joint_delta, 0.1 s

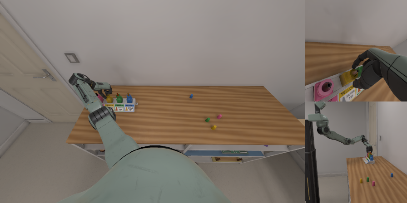R joints -46 60 42 -38 -101 85, 672 437 127, 0 0 -100, 69 -73 0, 19, tips 5 29 149, 33 81 150, 9 54 81, -13 51 72. Torso joints 663. Base. Head 5 50. Camera 106 6 758, 64 5 -77, 8 -100 0

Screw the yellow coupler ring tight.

R500499501500500500487t493510500i507491500m500500501r500500502 B500500500 E501500
